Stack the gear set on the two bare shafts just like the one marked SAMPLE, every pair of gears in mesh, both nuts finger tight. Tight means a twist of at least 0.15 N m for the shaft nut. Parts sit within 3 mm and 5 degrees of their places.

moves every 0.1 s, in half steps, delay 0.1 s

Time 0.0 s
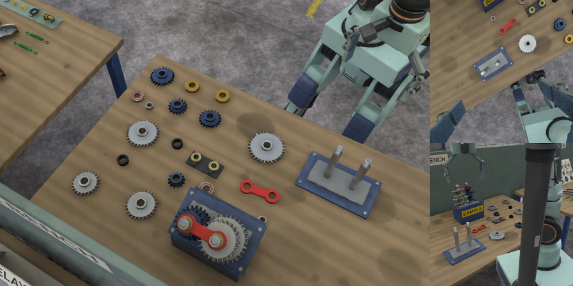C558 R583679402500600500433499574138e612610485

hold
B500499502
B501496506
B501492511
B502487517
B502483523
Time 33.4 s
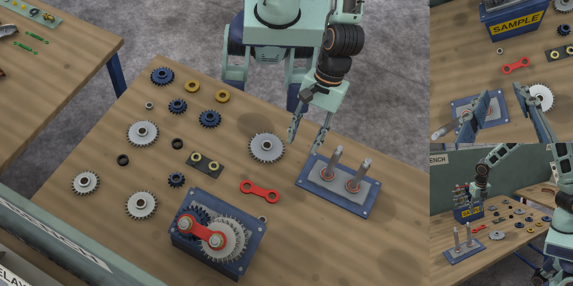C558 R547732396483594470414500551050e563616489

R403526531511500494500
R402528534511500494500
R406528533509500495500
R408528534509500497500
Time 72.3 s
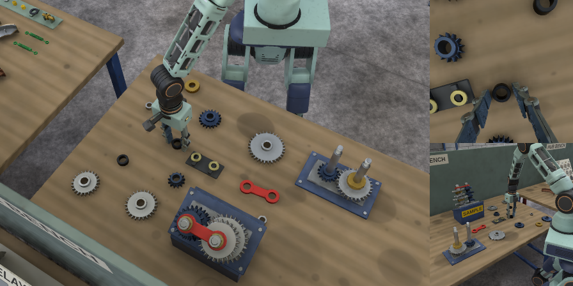C558 R468778424500600500415500552035e516642457

hold
hold
hold
hold
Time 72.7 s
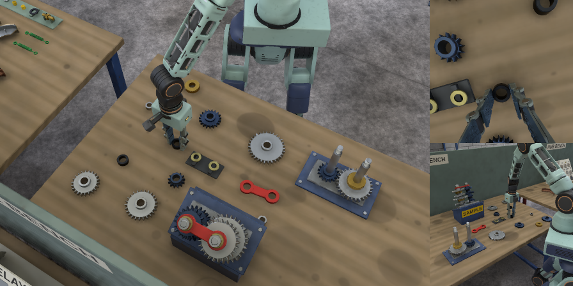C558 R468778424500600500415500552034e516642457

R514478497
R533454491
R558446484
R581452478
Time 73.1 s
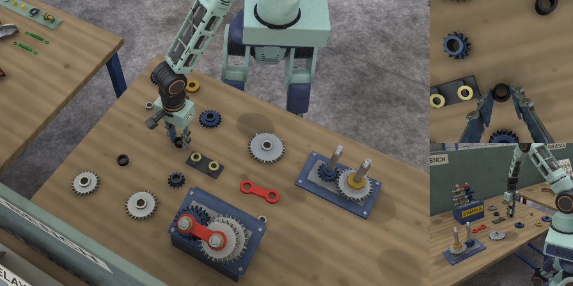C558 R473771423500600499415500552034e522636460

R591456477
R593456476
R595458476
R593460476
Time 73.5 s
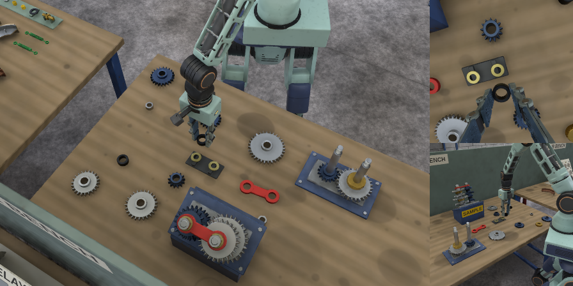C558 R493762417500600499415500552034e536628465

R593458474
R593458474
R593458476e552484522
R593458476
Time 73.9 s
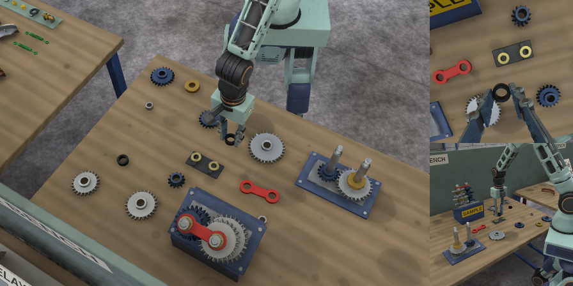C558 R513752412500600500415500552034e548624470

R593458476
R593458474502498499500
R595458474
R595458474
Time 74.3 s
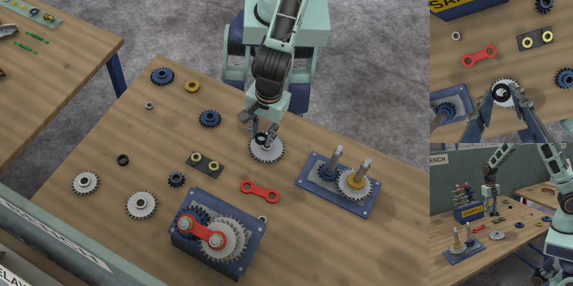C558 R531744407500600500414500552034e555622474

R593458474
R591460475
R593462474
R593466476
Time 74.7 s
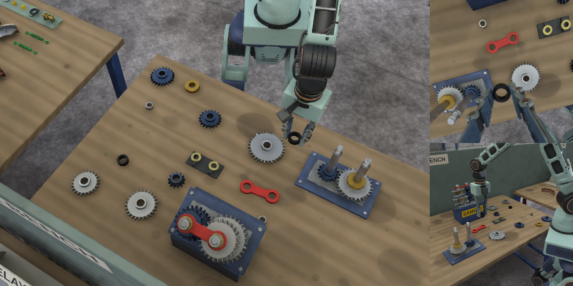C558 R552735401499600500414499551034e561621477

R588478478
R578492479
R566502482
R552508486
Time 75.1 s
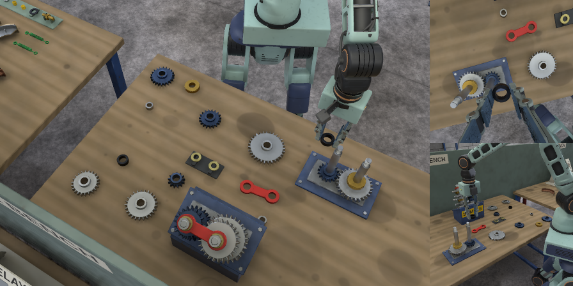C558 R571730396499600500414499551034e567623476

R531506491
hold
hold
hold
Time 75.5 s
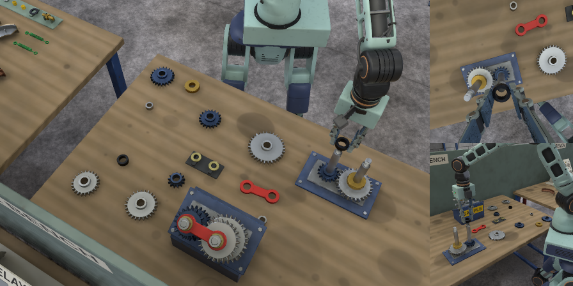C558 R578731394500600500414499551034e570625474

R500512500
R500524500
R499528498
R500526500
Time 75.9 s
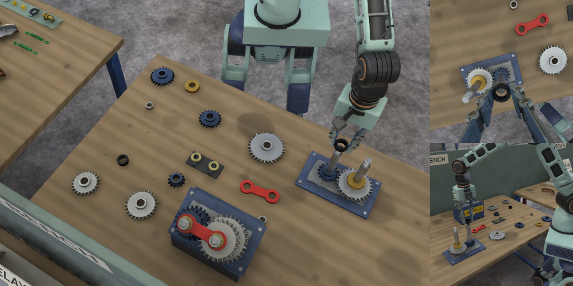C558 R578734394500600500414500551034e571626472

R500528500
R500530500
R500540500
R500556500
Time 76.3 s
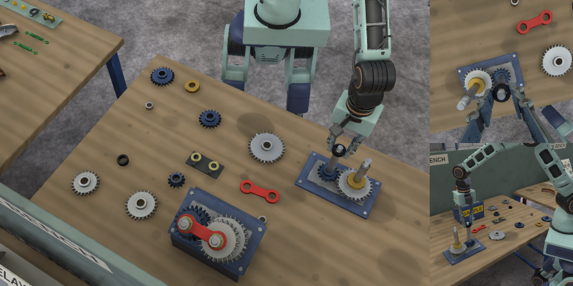C558 R578741394500600500414500551034e572628470

R500576500
R500584500
R500576500e517530469
R500560500e513526476
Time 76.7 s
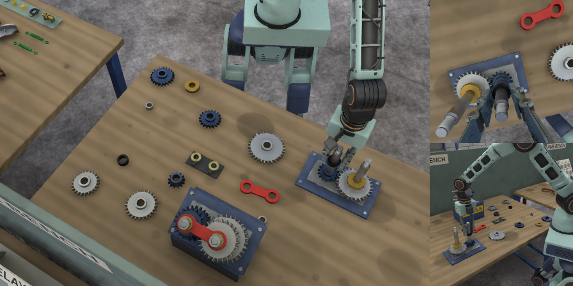C558 R578758394500600501414499551034e575634462

R500538500e507518485
R500520500
R500506500
hold
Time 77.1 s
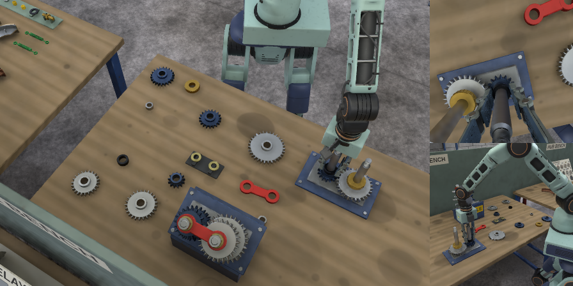C558 R578764394500600500414500551034e576637460

hold
R500504500500500500515
R501498502500500500513
R502480512
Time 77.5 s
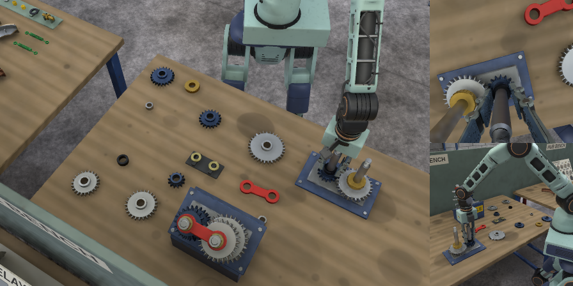C558 R578765394500600500414500551039e576637460

R504462530
R509460556
R510466579
R504474590
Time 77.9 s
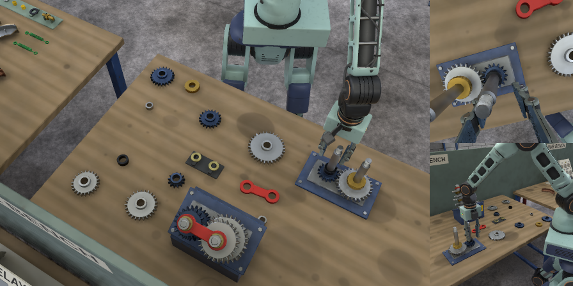C558 R580757405500600499414501551047e574628471

R488480589503500501503
R458494568
R430508541
R410520514
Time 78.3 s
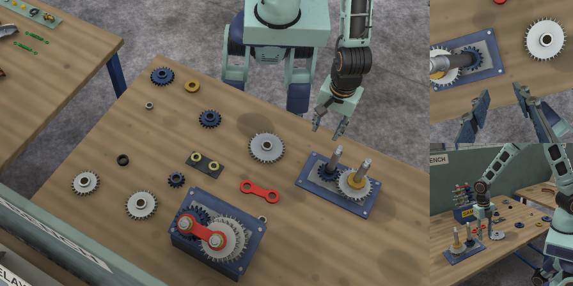C558 R572755420500600500414500551050e568621480

R405524495500502500500
R406526486
R409526489
R416526495
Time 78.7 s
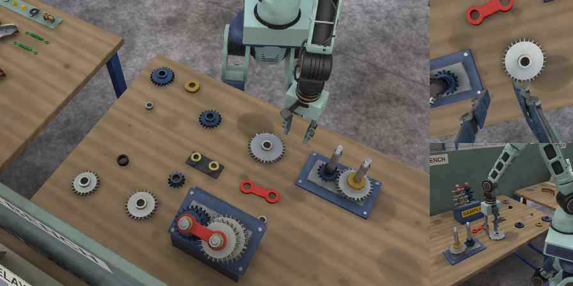C558 R551761419500600500415501552050e561623474

R425526503
R440522510
R458516514
R478510510
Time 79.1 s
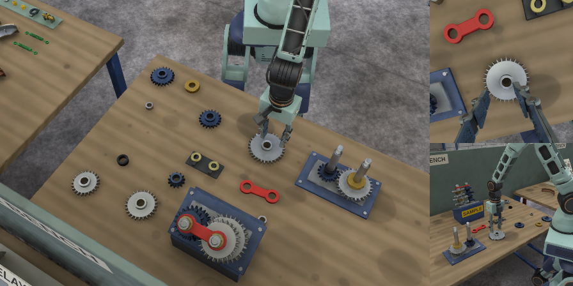C558 R538765421501600500414500552050e554624470

R492504503
hold
hold
R497516499
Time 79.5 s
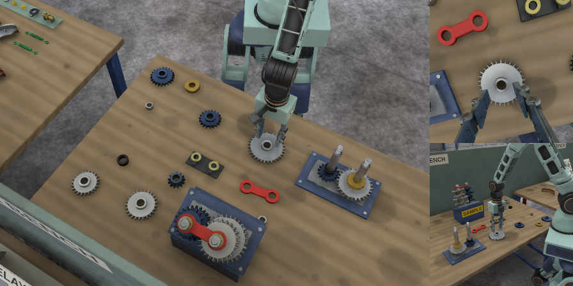C558 R537766421500600500414500552050e554624469

R496534495
R496538495
R497530499
R500520500
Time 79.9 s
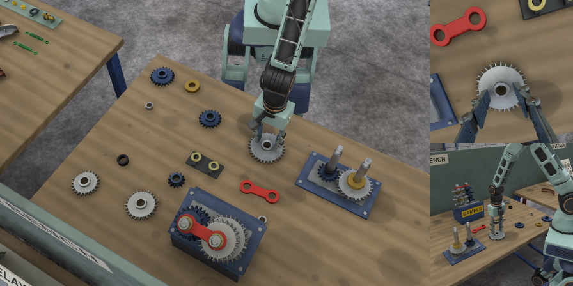C558 R536773420500600500415500552050e553628464

R502512499
R500506500
hold
hold
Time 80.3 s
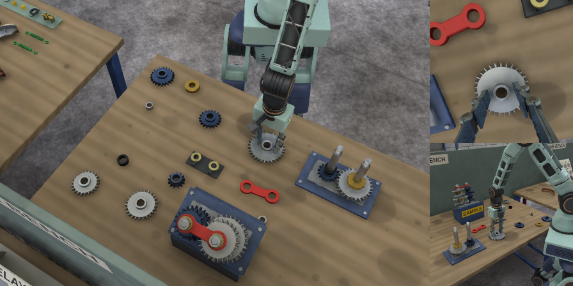C558 R536775420500600500414500552050e553629463

R500500500500500500473
hold
hold
hold
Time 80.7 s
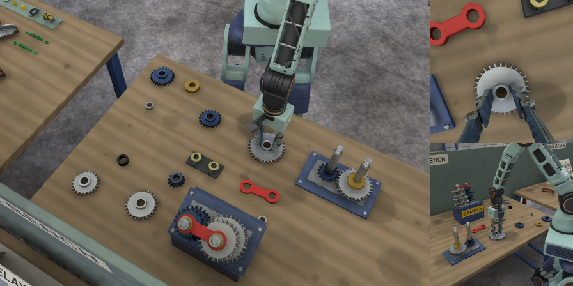C558 R536775420500600500414500552035e553629463

hold
hold
hold
hold
R500472500
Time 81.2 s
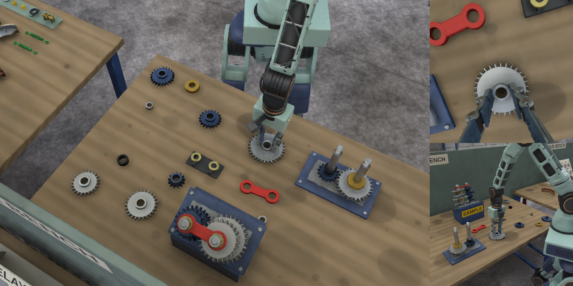C558 R536775420500600500414500552034e553629463

R502442499
R506412494
R514396491
R528394482500498500500
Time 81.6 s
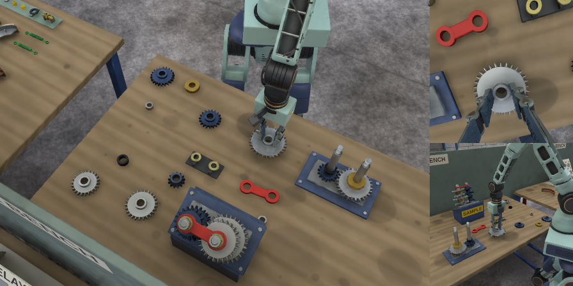C558 R537764420500600500414500552034e554624470

R540404475500496500500
R550412468500496500500
R556414466500496500500
R558418465498496501500
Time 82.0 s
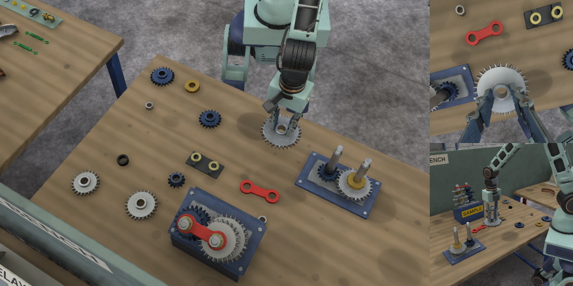C558 R546741414500600501413499550034e557617483

R561424462497496499500
R570430457499496498500
R573442456500496500500e528508488
R580460451498496501500e536516477
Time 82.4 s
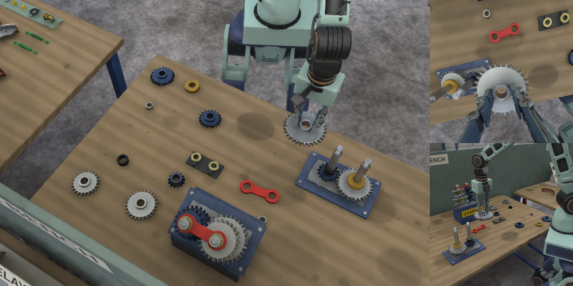C558 R560726405500600501412499547034e561618483

R584478450497496499500
R588496448499496498500
R584508450499496498500
R575512455
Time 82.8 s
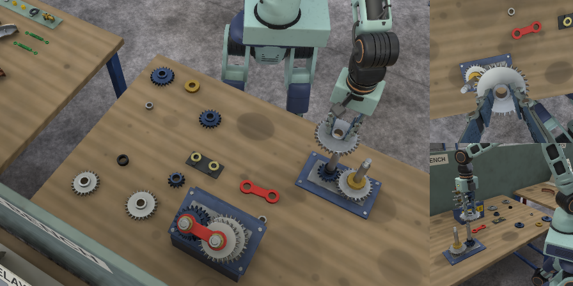C558 R577723395500600501411499545034e568622477

R567512460497498499500
R555510468
R544508474
R523502486
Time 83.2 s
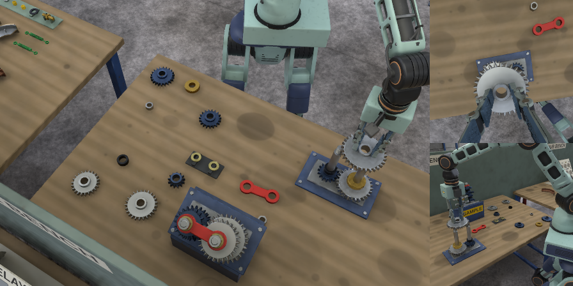C558 R592727386500600501410499544034e575630468

R505496496
hold
hold
hold
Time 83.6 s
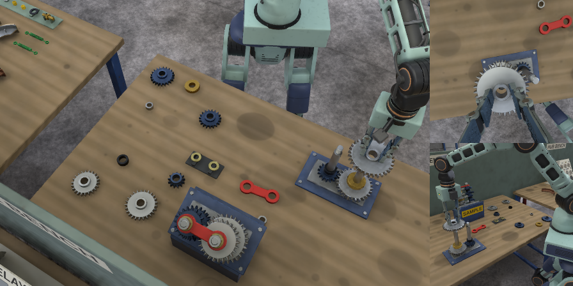C558 R595728384500600500410500544034e576632467

hold
hold
R498492501
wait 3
R501506502
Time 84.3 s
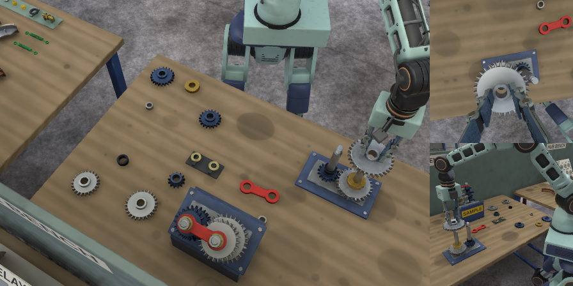C558 R595728384500600500410500544034e576632467

R499518503
R501522502
R501520502
R499520503
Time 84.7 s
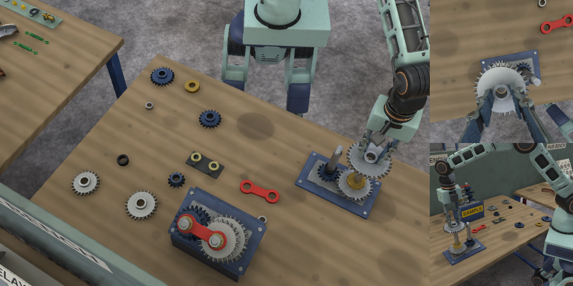C558 R595732384500600500410500544034e577633465

R498522501
R500528500
R500540500
R499562503
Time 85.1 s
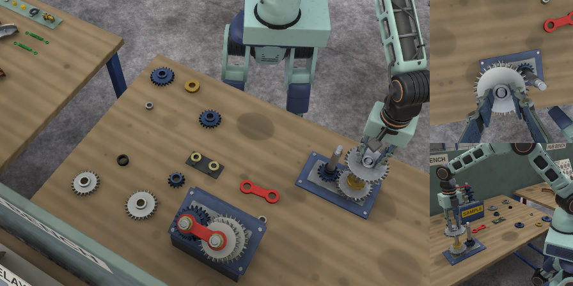C558 R595740384500600500410500544034e578635463

R500572500
R498564501
R498550501
R498528501
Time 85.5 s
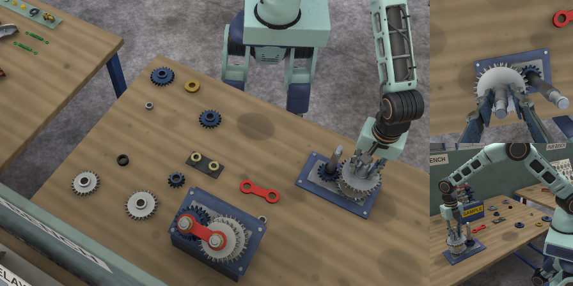C558 R595755384500600500410500543034e580641459

R498512501
hold
hold
R499502503500500500515
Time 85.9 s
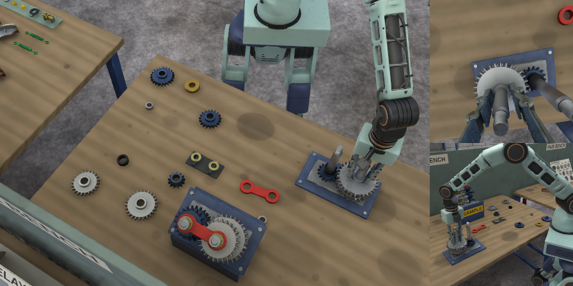C558 R595758384500600500410500543034e580641458

R496496499500500500512
R484480491
R469464479
R443466463
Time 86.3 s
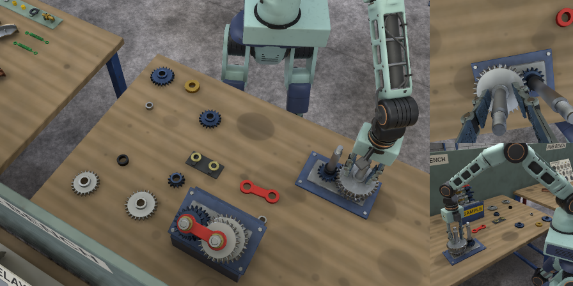C558 R592755383500600500410500543046e578640458

R422476447500502500500
R413486443
R410488449500502500500
R405492459500504500500
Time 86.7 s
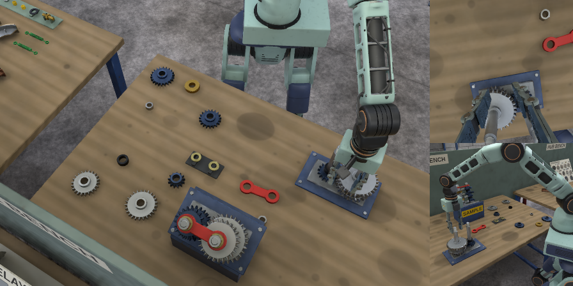C558 R575750372500600500410500544046e569644451

R397498472500504500504
R394504488
R393508503498502501500e460496495
R395510513e462492500
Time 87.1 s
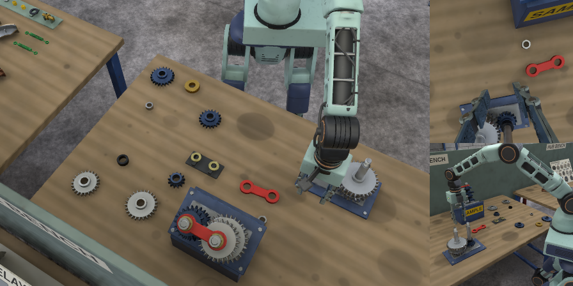C558 R553750367500600501411500546050e559645448

R397512521498502501500
R399514526500504500500
R401516532
R402518536501502502500
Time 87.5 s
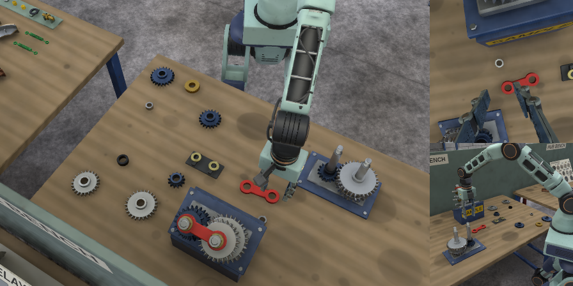C558 R530753372501600500412501548050e549643449

R403518538
R402518540501502502500
R402520542500504500500
R408518540
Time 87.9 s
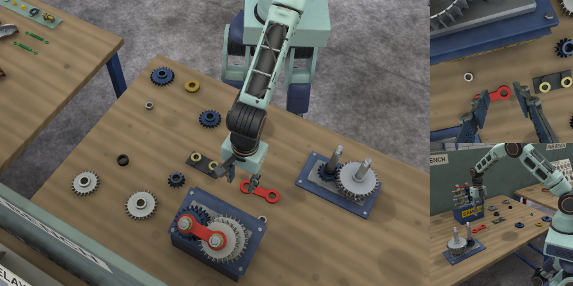C558 R511757380500600500413500549050e542642450

R402518542501502502500
R404520540501502502500
R404520535500502500500
R412520528500502500500
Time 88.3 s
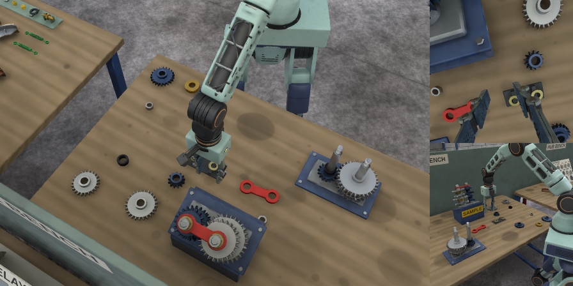C558 R491761389500600500414500551050e531643451

R421520521
R436516511
R448512508
R470506504
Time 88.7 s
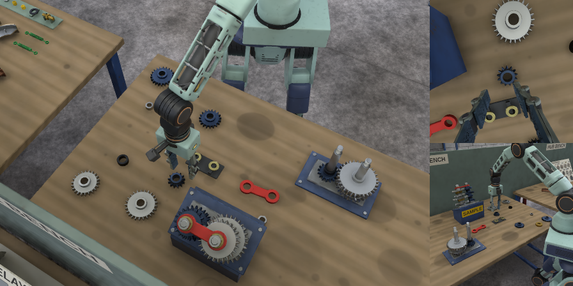C558 R473765394501600500414500551050e520647451

hold
hold
hold
R499500498
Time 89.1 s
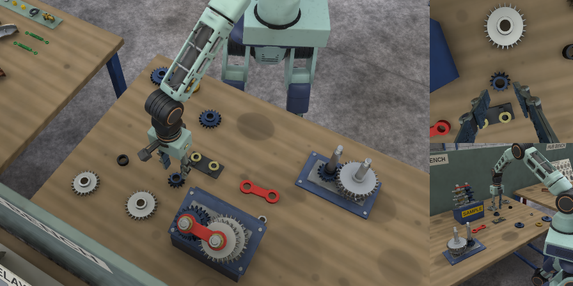C558 R469766395500600500414500551050e518649450

hold
R499510496
R497526491
R497536491
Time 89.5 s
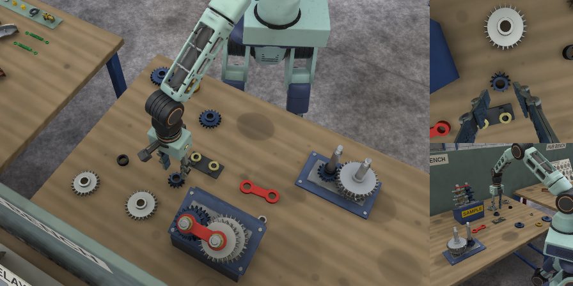C558 R469766394500600500414500551050e518649450

R498534494
R499526498
R500518500
R500508500
